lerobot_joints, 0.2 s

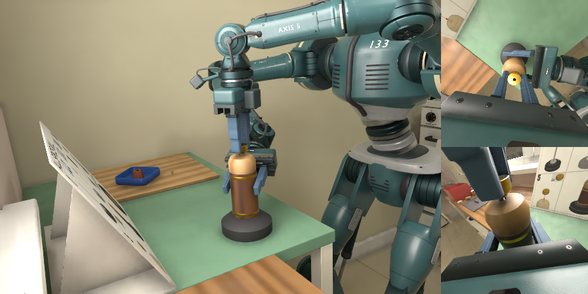R joints 89 23 -118 101 -16 -40 -65, 560 54 958, 75 61 -26, 63 -78 -1, 56. L joints 112 9 -112 65 118 -83 165, 547 42 1047, 0 -1 -100, -90 -44 0, 26. Torso joints 395. Base. Camera 966 655 1247, -50 -83 -26, -84 53 -9
{"right_j1.pos": 88.7, "right_j2.pos": 22.6, "right_j3.pos": -117.9, "right_j4.pos": 101.2, "right_j5.pos": -16.4, "right_j6.pos": -40.3, "right_j7.pos": -64.6, "right_grip.pos": 51, "left_j1.pos": 112.1, "left_j2.pos": 9.2, "left_j3.pos": -112.5, "left_j4.pos": 64.6, "left_j5.pos": 118.2, "left_j6.pos": -83.2, "left_j7.pos": 165.3, "left_grip.pos": 24, "t1.pos": 394.6, "forward.pos": 0.0, "left.pos": 0.0, "turn_left.pos": 0.0}

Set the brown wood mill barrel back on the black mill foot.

{"right_j1.pos": 88.6, "right_j2.pos": 22.5, "right_j3.pos": -118.1, "right_j4.pos": 101.1, "right_j5.pos": -16.4, "right_j6.pos": -40.3, "right_j7.pos": -64.6, "right_grip.pos": 36, "left_j1.pos": 110.5, "left_j2.pos": 9.5, "left_j3.pos": -109.9, "left_j4.pos": 64.0, "left_j5.pos": 115.9, "left_j6.pos": -84.8, "left_j7.pos": 138.3, "left_grip.pos": 11, "t1.pos": 393.8, "forward.pos": 0.0, "left.pos": -0.1, "turn_left.pos": 0.0}
